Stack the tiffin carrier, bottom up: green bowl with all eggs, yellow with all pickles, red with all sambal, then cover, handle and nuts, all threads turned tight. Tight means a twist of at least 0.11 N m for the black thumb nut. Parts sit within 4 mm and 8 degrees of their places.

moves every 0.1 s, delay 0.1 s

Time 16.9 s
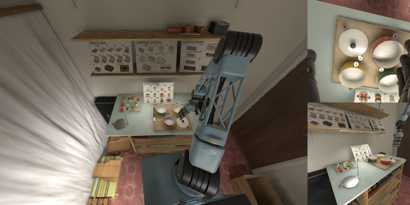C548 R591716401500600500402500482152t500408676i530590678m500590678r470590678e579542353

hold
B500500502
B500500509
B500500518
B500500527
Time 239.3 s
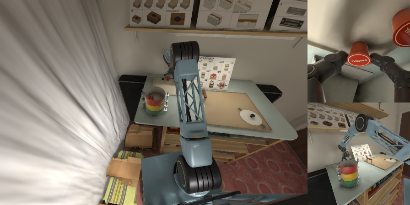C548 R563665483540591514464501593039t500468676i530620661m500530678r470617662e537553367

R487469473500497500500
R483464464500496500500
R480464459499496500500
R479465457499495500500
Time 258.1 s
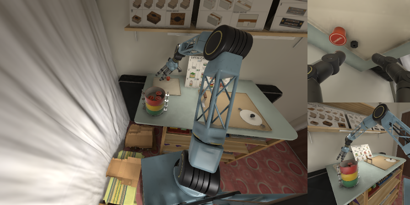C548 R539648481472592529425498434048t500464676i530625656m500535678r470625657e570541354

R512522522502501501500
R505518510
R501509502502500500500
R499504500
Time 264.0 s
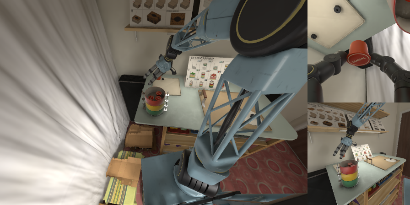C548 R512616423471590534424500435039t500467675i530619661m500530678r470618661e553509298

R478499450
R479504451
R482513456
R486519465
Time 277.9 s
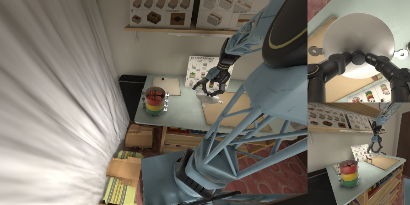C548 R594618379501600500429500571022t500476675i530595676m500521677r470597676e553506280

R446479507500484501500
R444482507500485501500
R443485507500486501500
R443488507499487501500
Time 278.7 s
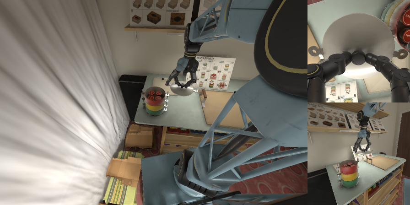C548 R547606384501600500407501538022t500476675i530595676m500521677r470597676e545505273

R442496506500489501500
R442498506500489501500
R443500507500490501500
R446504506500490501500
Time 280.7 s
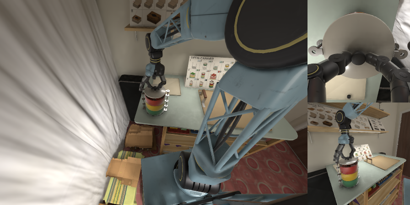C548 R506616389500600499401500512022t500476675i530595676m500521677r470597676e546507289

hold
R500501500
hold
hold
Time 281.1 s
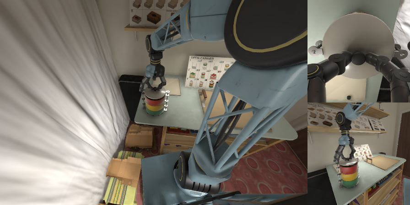C548 R506618389500600499401500512022t500476675i530595676m500521677r470597676e546507289

R500501500
R500504500500501500500
R499506499e504501504
R499507500
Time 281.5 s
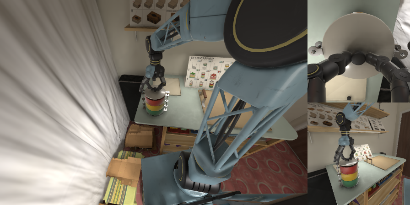C548 R505619389500600499401500513022t500476675i530595676m500521677r470597676e546507290

R501506500
R500506500
R500503499
hold
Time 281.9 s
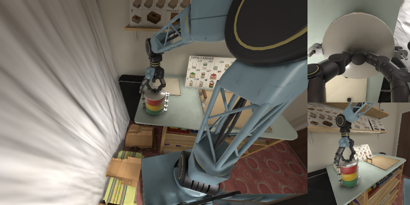C548 R505622389500600499401500513022t500476675i530595676m500521677r470597676e547507291

hold
R500500500t500513495i500499501m500481493
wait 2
Rt500507498m500490497
Rt500499500i500501499m500499500
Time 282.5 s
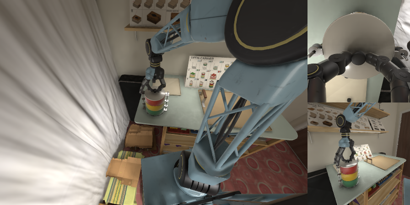C548 R505622388500600499401500513023t500475676i530595676m500522678r470597676e547507291

Rm500501500
Rt500499500
Rt500499500
Rt500499500m500501500
Rt500495500i500502499m500505500r500502499
Rt500493500i500513493m500507500r500514492
Rt500495500i500517491r500520487
Rt500498500i500521487m500503500r500520486
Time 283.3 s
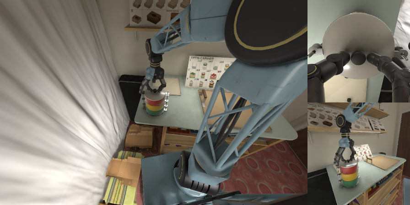C548 R505622388500600499401500513033t500470676i530599674m500527678r470600674e547507291

R500496500i500517488r500514489
R500490500i500512491r500509493
R504484501r500506496
R511480502
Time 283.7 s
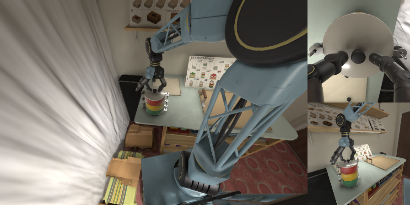C548 R505620388500600499401500513038t500468676i530622660m500529678r470621660e547507290

R524480506i500501499r500501499
R540484509
R552490512r500502498
R556493513r500504496
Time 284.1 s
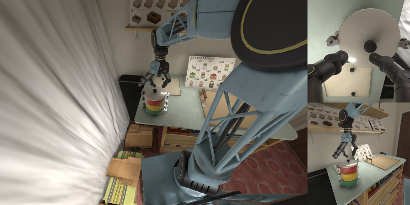C548 R515612391500600499401500513038t500468676i530624658m500529678r470622659e547506287

R556496514i500502498
R556498515r500504496
R557502514r500504496
R557505514
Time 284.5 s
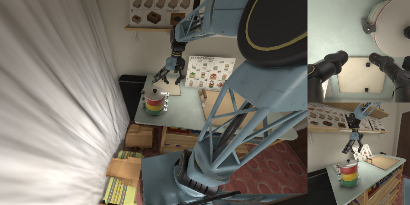C548 R541610397499600499401499513038t500468676i530623659m500529678r470622659e551507289

R556508515r500503497
R555513515
R553517515
R552521515501501499500
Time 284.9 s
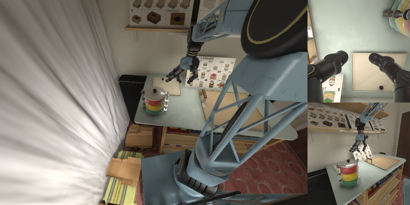C548 R561614402499600498401500513038t500468676i530623659m500529678r470621660e555508294

R551524515
R549527514r500503497
R549528514
R548529514e527511523
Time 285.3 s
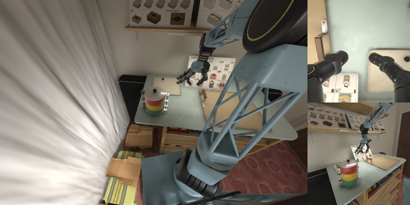C548 R585625409500600499401500513038t500468676i530623659m500529678r470621661e566512307

R549529513r500503497
R549529513
R545530512501500500500
R539531510r500503497
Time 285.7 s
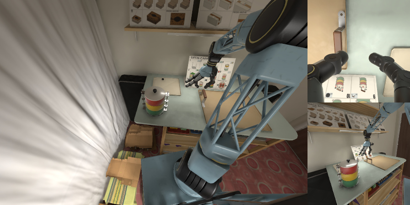C548 R603635414500600499401500513038t500468676i530623659m500529678r470619662e575517314

R528529507
R514522504r500503497
R504514501r500507494
hold
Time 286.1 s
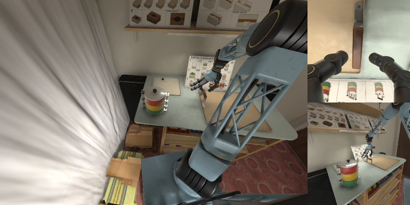C548 R615647417499600499401499514038t500468676i530623659m500529678r470618663e583522322

Rr500508493
Rr500503497
hold
R500502501
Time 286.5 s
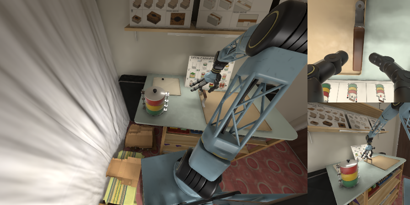C548 R615649417500600500401500514038t500468676i530623659m500529678r470625657e584522322

R500506501501501499500
R500510501
R499513501
R500514500
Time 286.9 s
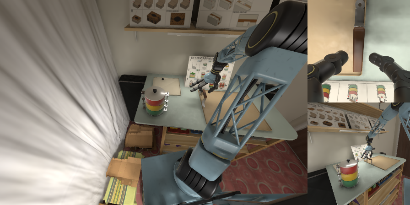C548 R616651418501600500401501514038t500468676i530623659m500529678r470625657e584523324

R500513500
R500508500
hold
hold
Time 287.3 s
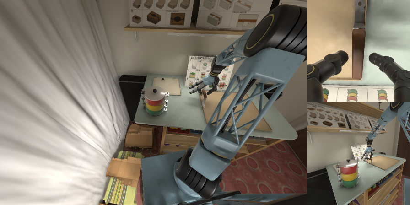C548 R615656418501600500401500514038t500468676i530623659m500529678r470625657e585524325

hold
Rt500503500i500502498m500497500
Rt500505500m500495500
hold
Rt500505500m500495500
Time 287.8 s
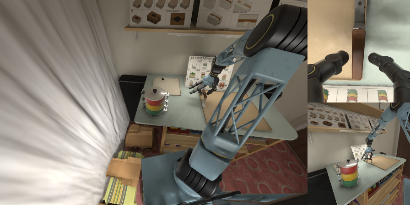C548 R615656418501600500401500514034t500470676i530622659m500527678r470625657e585524325

Rt500505500m500495500
Rt500505500m500495500
Rt500505500m500495500
Rt500505500m500495500
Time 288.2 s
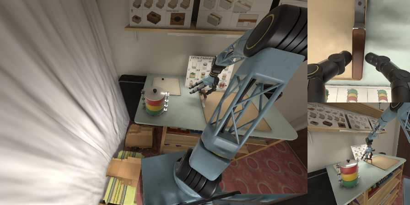C548 R615656418501600500401500514023t500476676i530622659m500521678r470625657e585524325

Rt500500501m500499500
Rt500504498i500501499m500492497r500498502
Rt500509496i500498502m500485494r500493506
Rt500513494i500494505m500480491
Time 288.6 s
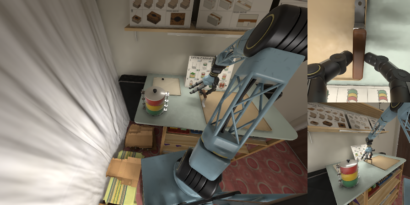C548 R615656418501600500401500514018t500478676i530621660m500519678r470624658e585524325

R499497500i500492506r500492506
R498491499500501500500t500513496i500491506m500480492r500492506
R493481497500503500500t500512496i500494504r500492506
R484470494500507500500i500498501r500492505
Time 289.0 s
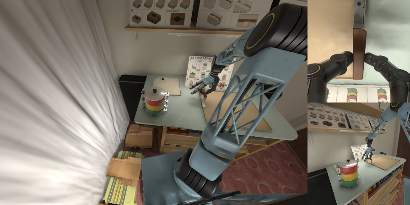C548 R614652417501600500401500516016t500479675i530607671m500518678r470613666e583523323

R474463490500512500500r500492505
R467460487500516500500r500492505
R462461486499518500500r500492505
R460463485499518500500i500505497r500492504
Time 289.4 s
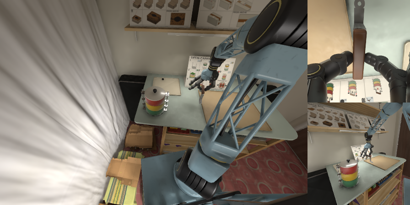C548 R604639413501600501406500533016t500479675i530603673m500518678r470605672e575517316

R459464485499519501500
R459465485499519501500r500496502
R459466486499519500500r500496502
R458467486499519500500
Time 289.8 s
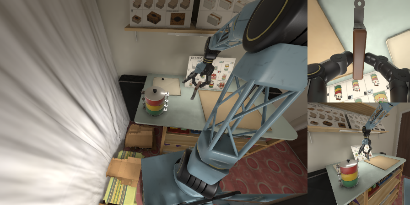C548 R587624407501600500418501557016t500479675i530607671m500518678r470597675e563511304

R458466486500519501500
R458465487500519501500
R458464488499519501500
R457464489499519500500
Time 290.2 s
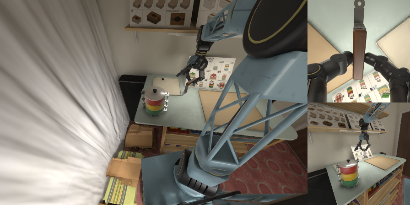C548 R569610401501600501437500578016t500479675i530608670m500518678r470595677e555507292

R456465489499518500500
R455467490499518501500
R453470491499518501500
R451475491500518501500
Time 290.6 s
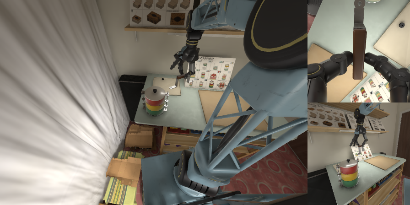C548 R551595397501600500460500592016t500479675i530608670m500518678r470595677e550506284

R448480491500518500500
R446487491500519500500
R445495491499519501500
R445502490499518501500
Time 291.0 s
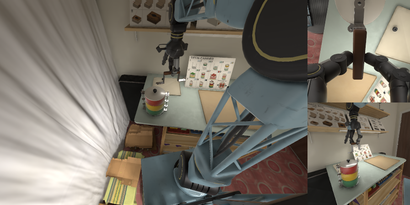C548 R526588392501600500489500599016t500479675i530608670m500518678r470595677e546506280

R449509490500516501500
R454516491500514501500
R467518493500510501500
R482517497500506501500
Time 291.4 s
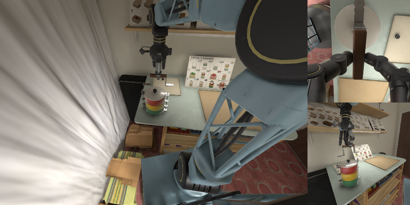C548 R508594389501600499509501600016t500479675i530608670m500518678r470595677e545506282

R494512499
hold
hold
hold
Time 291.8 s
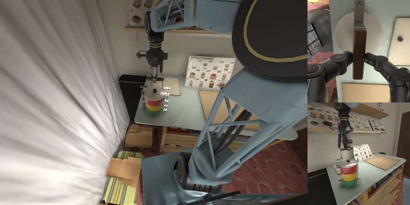C548 R506597388500600499512501599016t500479675i530608670m500518678r470595677e545506282

R500505500501500499500
R500510500502500498500
R499513499502500497500
R499512499
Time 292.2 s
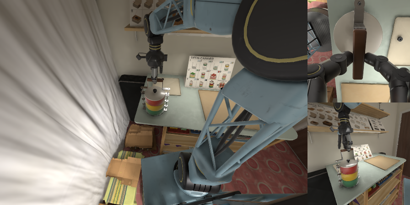C548 R506600388502600501512499599016t500479675i530608670m500518678r470595677e545506282

R500511499501500499500
R500509500
R500507500
R500506500
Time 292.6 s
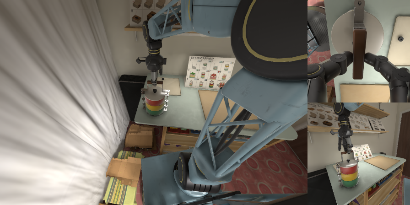C548 R506604388504600502512497599016t500479675i530608670m500518678r470595677e544506283

R500504500
hold
hold
hold
R500502500500500499500
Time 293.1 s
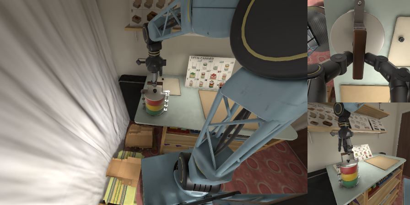C548 R506606388504600502512497599016t500479675i530608670m500518678r470595677e544506283

R499505500499500498500
R499507500
R500507501
R501504500
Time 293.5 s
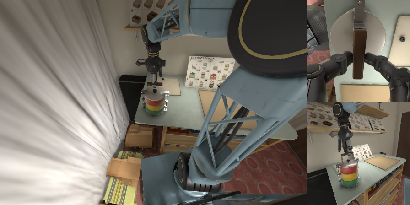C548 R505607388505600501512498599016t500479675i530608670m500518678r470595677e544506285

hold
hold
R500498500
R500495500
R500493500
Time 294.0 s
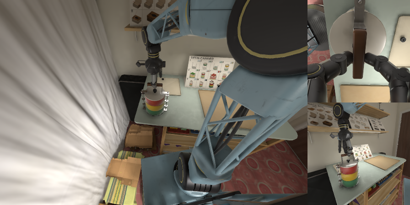C548 R506608388505600501512498599016t500479675i530608670m500518678r470595677e544506285

R500493500
R500495500
hold
hold
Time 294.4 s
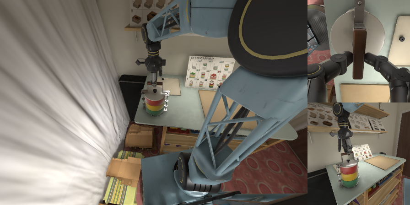C548 R505606388505600501512498599016t500479675i530608670m500518678r470595677e544506284

hold
R500503500
R500505499
R500507499
R500506500
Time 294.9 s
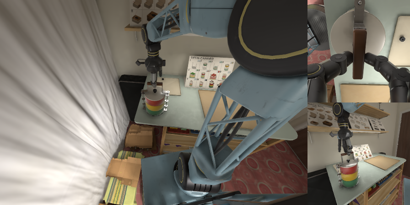C548 R505607388505600501512498599016t500479675i530608670m500518678r470595677e544506285

R500504500
hold
hold
R500499500
R500496500
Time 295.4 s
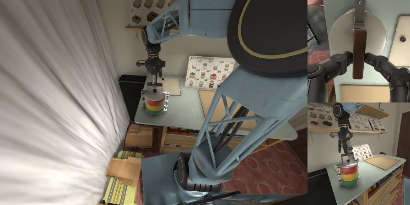C548 R505608388505600501512498599016t500479675i530608670m500518677r470595677e544506285

R500494500
R500493500
hold
R500498500
